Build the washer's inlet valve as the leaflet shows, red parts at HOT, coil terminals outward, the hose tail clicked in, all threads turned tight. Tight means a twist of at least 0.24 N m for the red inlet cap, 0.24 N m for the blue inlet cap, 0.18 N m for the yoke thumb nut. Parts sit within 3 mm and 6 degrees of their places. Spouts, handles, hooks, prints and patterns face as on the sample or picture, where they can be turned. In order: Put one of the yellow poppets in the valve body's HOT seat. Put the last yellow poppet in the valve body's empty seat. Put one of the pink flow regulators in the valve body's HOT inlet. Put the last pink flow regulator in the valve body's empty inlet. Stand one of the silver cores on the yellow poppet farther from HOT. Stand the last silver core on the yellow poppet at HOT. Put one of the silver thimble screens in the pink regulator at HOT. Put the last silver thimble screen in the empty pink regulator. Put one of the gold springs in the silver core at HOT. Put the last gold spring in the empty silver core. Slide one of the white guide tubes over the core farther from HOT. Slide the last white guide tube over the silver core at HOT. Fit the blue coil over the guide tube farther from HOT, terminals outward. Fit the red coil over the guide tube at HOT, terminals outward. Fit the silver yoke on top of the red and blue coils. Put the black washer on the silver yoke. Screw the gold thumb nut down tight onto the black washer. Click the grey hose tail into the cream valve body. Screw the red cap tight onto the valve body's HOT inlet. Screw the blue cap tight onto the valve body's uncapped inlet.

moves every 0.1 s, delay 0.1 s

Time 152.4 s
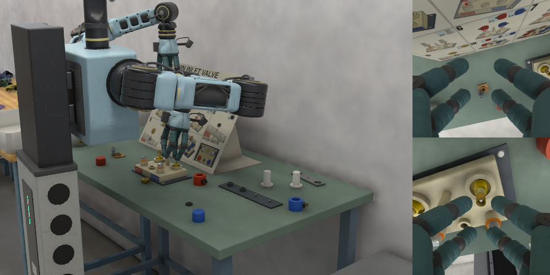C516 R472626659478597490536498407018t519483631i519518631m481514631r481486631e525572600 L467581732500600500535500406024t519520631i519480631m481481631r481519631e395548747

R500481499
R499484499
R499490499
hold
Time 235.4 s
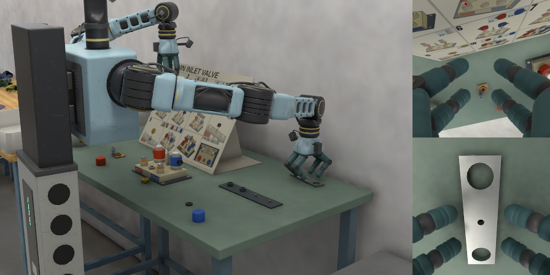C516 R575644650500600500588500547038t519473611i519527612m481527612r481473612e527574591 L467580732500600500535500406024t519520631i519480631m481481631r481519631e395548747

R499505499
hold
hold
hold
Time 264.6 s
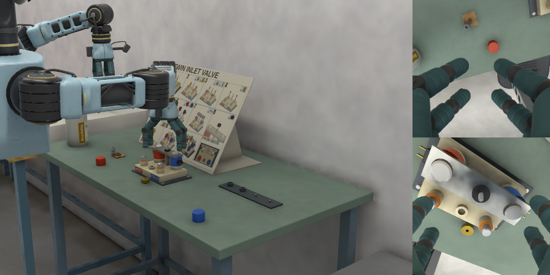C516 R467620665499600495594500467092t519446631i519554631m481554631r481446631e464564591 L416581702500600500535500406024t519520631i519480631m481481631r481519631e345548717

R488495484499509501500t500512500i500487500m500488500r500512500
R486495481499512501500t500511500i500488500m500489500r500512500
R484497479499513501500t500512500i500488500m500489500r500512500
R483498478499513500500t500512500i500488500m500488500r500512500
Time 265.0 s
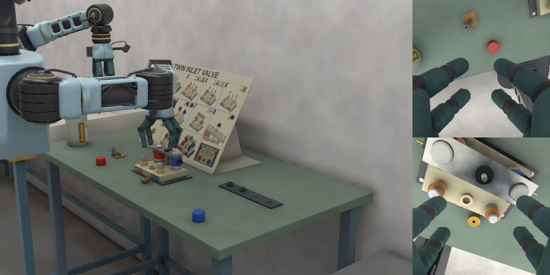C516 R463619660498600495590500457065t519459631i519541631m481542631r481459631e467563587 L416581702500600500535500406024t519520631i519480631m481481631r481519631e345548717

R483499477499513501500t500512500i500488500m500488500r500512500
R483500477499513501500t500505500i500490500m500488500r500510500
R483502478499513501500t500505500i500495500m500495500r500505500
R483504478499514501500t500503500i500496500m500495500r500504500
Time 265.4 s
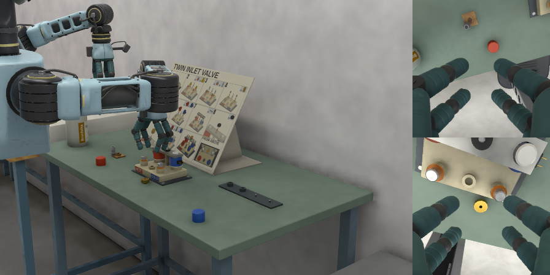C516 R458619654496600495583500444041t519471631i519528631m481529631r481471631e471564581 L416581702500600500535500406024t519520631i519480631m481481631r481519631e345548717

R483508478499514501500t500505499i500495499m500495499r500505499
R483513479499513501500t500501500i500499500m500499500r500501500
R485522481499512501500i500499500m500499500r500501500
R488528484499511501500
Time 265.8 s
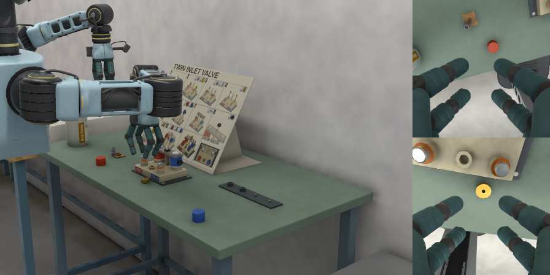C516 R453621648495600495575500434034t519475631i519525631m481526631r481475631e473565576 L416581702500600500535500406024t519520631i519480631m481481631r481519631e345548717

R491530488499509501500
R494529492499507500500
R497523495
R498516497500503500500
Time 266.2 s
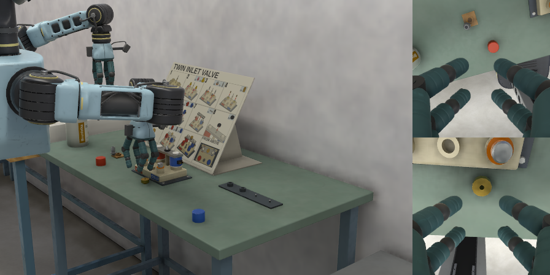C516 R450631644494600494567500426035t519474631i519525631m481526631r481474631e474570574 L416581702500600500535500406024t519520631i519480631m481481631r481519631e345548717

R499509498
hold
R500501499
hold
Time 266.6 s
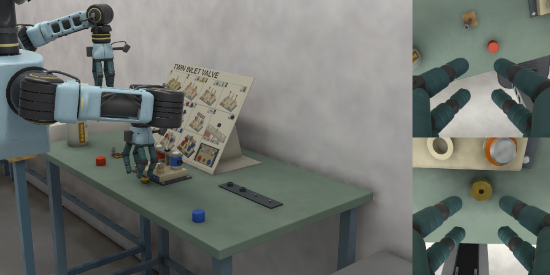C516 R450634644493600494565500424035t519474631i519525631m481526631r481474631e474572573 L416581702500600500535500406024t519520631i519480631m481481631r481519631e345548717

hold
R500502499
R500506499
R501512499
R501516499
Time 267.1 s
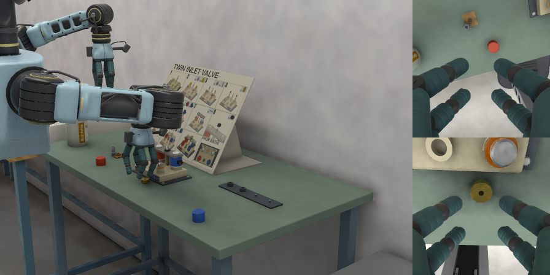C516 R450635644493600494565500424035t519474631i519525631m481526631r481474631e473572573 L416581702500600500535500406024t519520631i519480631m481481631r481519631e345548717

R500516499
R500513498
R499508499
hold
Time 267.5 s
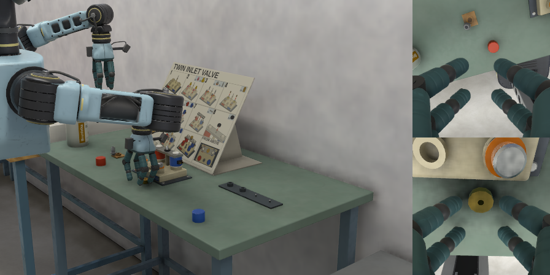C516 R450640644493600494565500424035t519474631i519525631m481526631r481474631e473574574 L416581702500600500535500406024t519520631i519480631m481481631r481519631e345548717

R500501499
hold
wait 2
Rt500505500i500495500m500495500r500505500
R499501499
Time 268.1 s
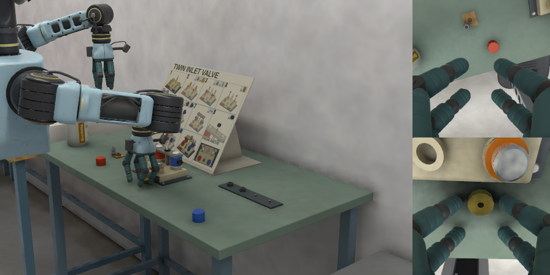C516 R450641644493600494565500424035t519474631i519525631m481526631r481475631e473575574 L416581702500600500535500406024t519520631i519480631m481481631r481519631e345548717

Rt500506500i500495500m500495500r500505500
Rt500506500i500495500m500495500r500505500
Rt500506500i500495500m500495500r500505500
Rt500506500i500495500m500495500r500505500
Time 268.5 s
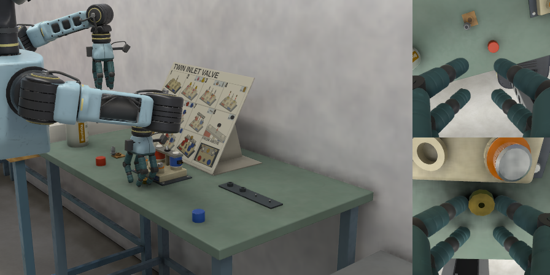C516 R450641644493600494565500424024t519480631i519520631m481521631r481480631e473575574 L416581702500600500535500406024t519520631i519480631m481481631r481519631e345548717

Rt500501500i500500499m500495500r500505500
Ri500500499m500495500r500505500
Rm500495500r500505500
Rm500495500r500505500
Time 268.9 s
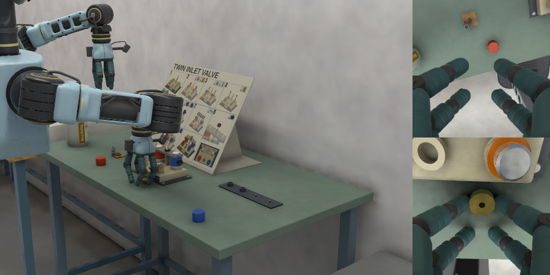C516 R450641644493600494565500424022t519482632i519520631m481514631r481486631e473575574 L416581702500600500535500406024t519520631i519480631m481481631r481519631e345548717

Ri500500501m500495500r500505500
Rm500495500r500505500
Rm500495500r500505500
Rm500495500r500505500
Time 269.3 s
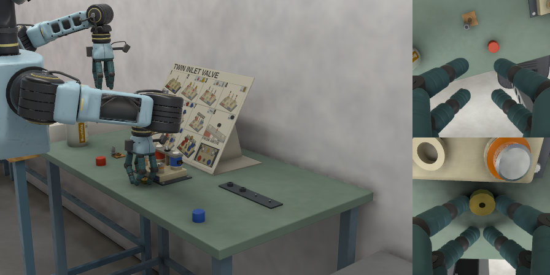C516 R450641644493600494565500424022t519482632i519520632m481509631r481492631e473575574 L416581702500600500535500406024t519520631i519480631m481481631r481519631e345548717

R500498498t500504498i500494498m500496498r500503498
R500496498t500508498i500489497m500492496r500507496
R500491499t500510496i500485494m500488493r500511493
R500485499t500509497i500486495m500489494r500511494
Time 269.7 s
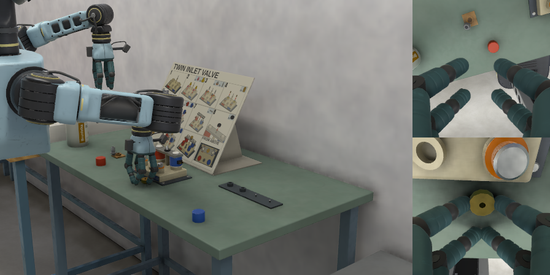C516 R450641644493600494565500424020t519483631i519519631m481506631r481493631e473575574 L416581702500600500535500406024t519520631i519480631m481481631r481519631e345548717

R500482499t500509497i500485495r500511495
R499481499
R499485499i500486495
R500489499
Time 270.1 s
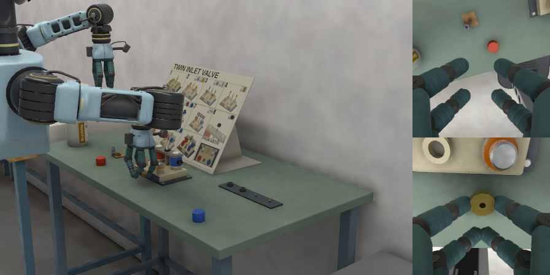C516 R450635644493600494565500424018t519484631i519519631m481506630r481494630e473573573 L416581702500600500535500406024t519520631i519480631m481481631r481519631e345548717

R500493499
hold
hold
hold
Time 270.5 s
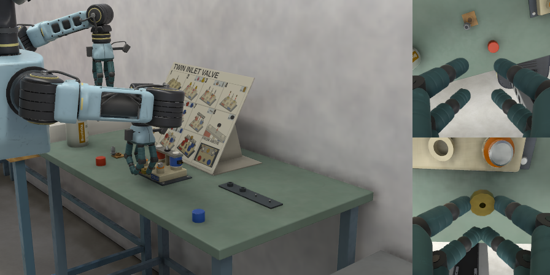C516 R450633644493600494565500424018t519484631i519519631m481506630r481494630e474571573 L416581702500600500535500406024t519520631i519480631m481481631r481519631e345548717

hold
R499495499500497500500
R500488499500494500500
R501476501500486500500
R504466504500478500500
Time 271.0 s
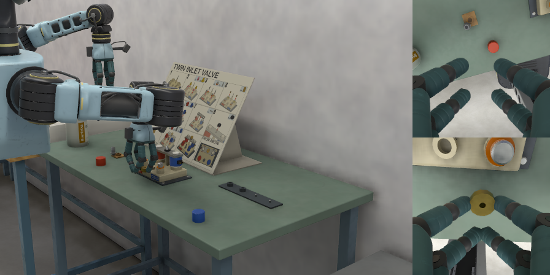C516 R450632644494600494567500426018t519484631i519519631m481506630r481494630e474571573 L416581702500600500535500406024t519520631i519480631m481481631r481519631e345548717

R510461510500466500500
R515462516500455500500
R519470520500447500500
R521479522500443500500
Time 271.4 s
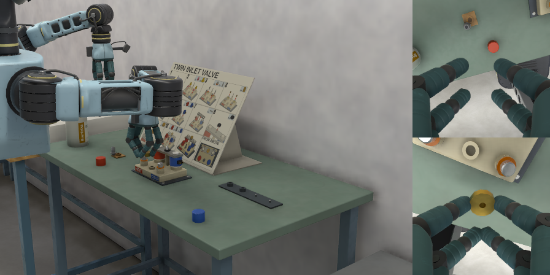C516 R454620647496600492590500457018t519484631i519519631m481506630r481494630e473565576 L416581702500600500535500406024t519520631i519480631m481481631r481519631e345548717

R522487523500442500500
R523492523501442500500
R523496523501442500500
R523498523501441499500
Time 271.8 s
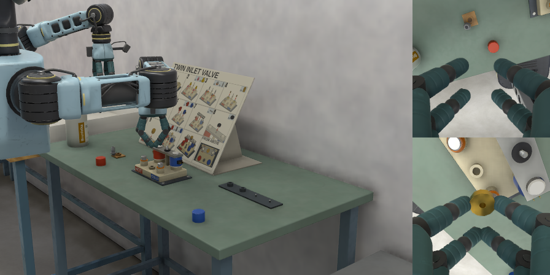C516 R461616655501600491598500519018t519484631i519519631m481506630r481494630e470562583 L416581702500600500535500406024t519520631i519480631m481481631r481519631e345548717

R523500523501441499500
R522501523501442499500
R520503521501447500500
R518504518501454500500
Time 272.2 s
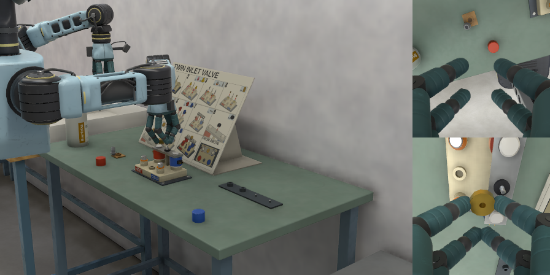C516 R468616663507600494568500573018t519484631i519519631m481506630r481494630e466560589 L416581702500600500535500406024t519520631i519480631m481481631r481519631e345548717

R513505513501465499500
R509505508501476499500
R505504503501486499500
R502502501
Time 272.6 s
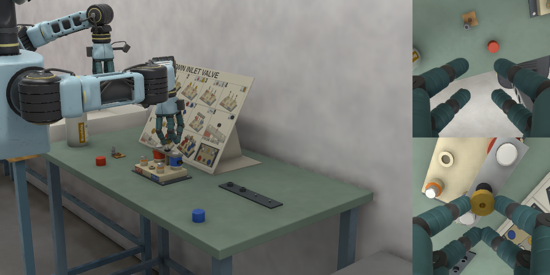C516 R473618667509600497536499593018t519484631i519519631m481506630r481494630e464561592 L416581702500600500535500406024t519520631i519480631m481481631r481519631e345548717

hold
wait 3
R499500498
R499501498
hold
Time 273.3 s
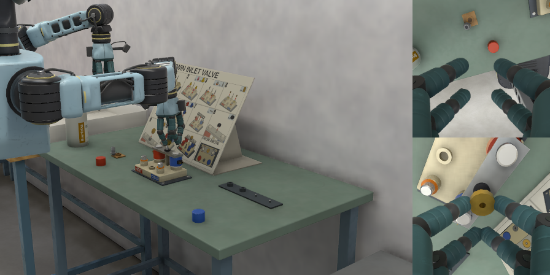C516 R473618668509600498532499595018t519484631i519519631m481506630r481494630e464561592 L416581702500600500535500406024t519520631i519480631m481481631r481519631e345548717

R499502499
R499502499
R499502499
R500502498
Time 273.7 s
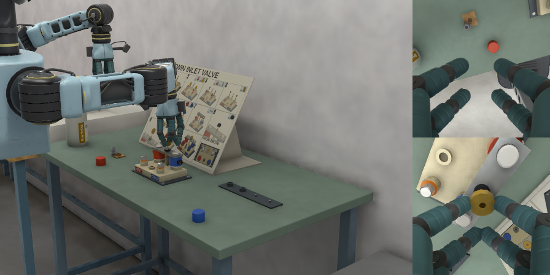C516 R473619668509600498532499595018t519484631i519519631m481506630r481494630e463562592 L416581702500600500535500406024t519520631i519480631m481481631r481519631e345548717

hold
R500501498
hold
hold
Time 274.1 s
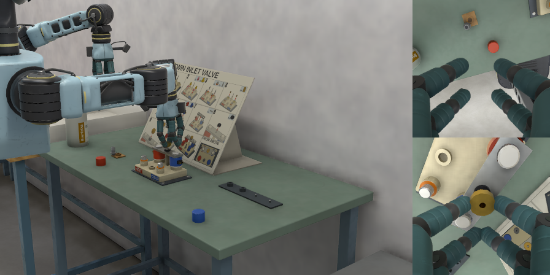C516 R473620668509600498532499595018t519484631i519519631m481506630r481494630e463562592 L416581702500600500535500406024t519520631i519480631m481481631r481519631e345548717

R499499499
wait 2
R499500497500511500500
R498501495500524500500
R496502493500543500500
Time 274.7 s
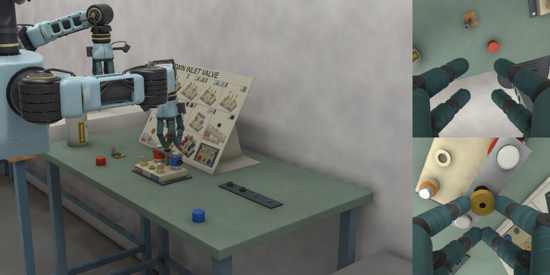C516 R473620668509600498535499594018t519484631i519519631m481506630r481494630e463562592 L416581702500600500535500406024t519520631i519480631m481481631r481519631e345548717

R494503492500557500500
R492504493500567500500
R490504494500571500500
R489503495500573500500
